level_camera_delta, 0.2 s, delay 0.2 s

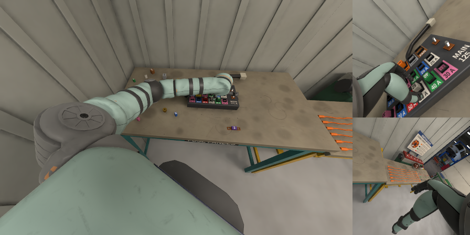R 583 198 -63, 0 100 0, 87 0 50, 81, tips 13 -10 103, 18 89 104, 3 90 105. L 197 511 477, 0 100 0, -6 0 -100, 21, tips 13 -16 104, 12 -63 105, 5 -37 62. Base. Camera 575, -2 83 55, 100 3 0

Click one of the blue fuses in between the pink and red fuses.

R500500500 L475461491500514500501t499500500i500500500m500500501 B500500500
